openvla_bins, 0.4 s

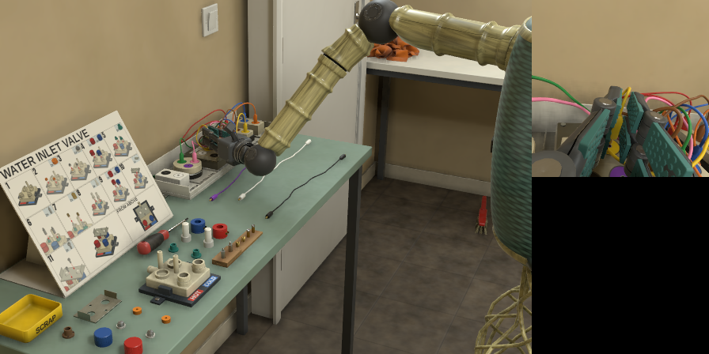R -161 -118 2259, -64 -32 70, 77 -26 58, 10. Base. Camera 906, 0 -91 -41

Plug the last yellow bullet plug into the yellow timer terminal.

126 131 125 128 128 128 0 128 128 128
